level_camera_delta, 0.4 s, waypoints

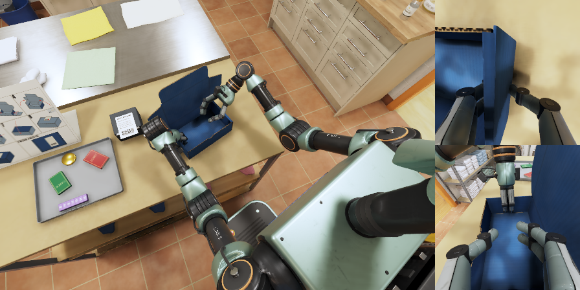R -29 774 484, -64 58 -50, -62 0 79, 31, tips 0 -24 146, 12 23 147, -12 25 147. L -156 873 388, 19 97 17, -74 26 -62, 3, tips 0 9 142, 12 -11 144, -12 -12 145. Base. Camera 1780, 2 91 41, 100 -2 0

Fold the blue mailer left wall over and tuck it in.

R504480458470479532499t500500500i500501501m500499500 L501502500500500500497t500483492i500513494m500516493 B500500500
